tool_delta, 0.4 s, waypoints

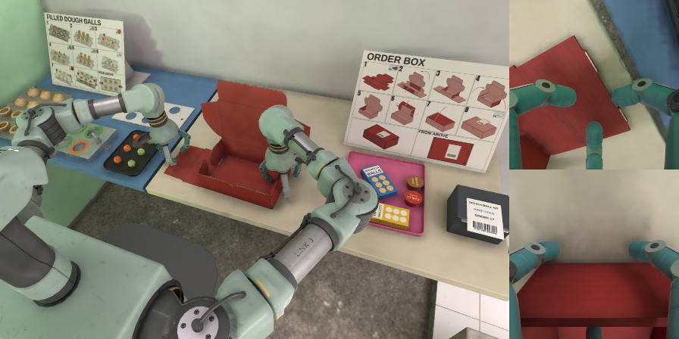R 24 769 605, 5 100 -2, -81 3 -58, 79, tips 0 -48 147, 42 23 146, -41 23 146. L -333 768 739, 8 100 -4, -91 9 40, 40, tips 0 28 133, 24 -14 132, -24 -14 132. Base. Camera 1593, -6 76 65, 100 8 0

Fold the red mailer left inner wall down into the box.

R500501497502503500501t500499500i500500500m499500501 L500500501500500499501t500500499i500500500m500500500 B500500500
